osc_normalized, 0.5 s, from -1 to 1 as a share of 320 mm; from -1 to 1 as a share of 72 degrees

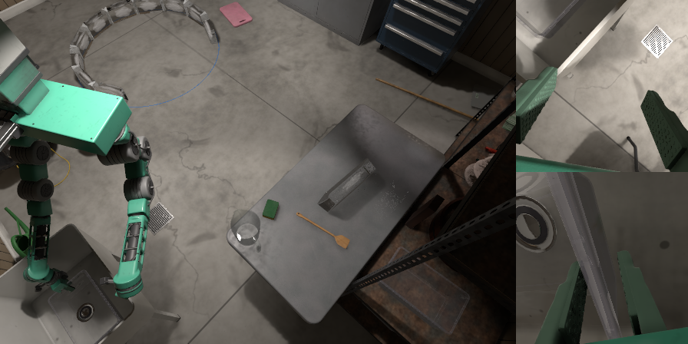R 502 -112 626, 11 18 -98, -46 -86 -21, 32. L 398 318 979, -2 -44 -90, -100 -1 3, 90. Base. Camera 405 899 2233, -44 -15 -88, -28 96 -2

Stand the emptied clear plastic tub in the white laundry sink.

[-0.009, -0.008, 0.090, 0.000, 0.003, 0.000, 0.26, 0.000, 0.000, 0.000, 0.000, 0.000, 0.000, -0.75, 0.000, 0.000, 0.000]
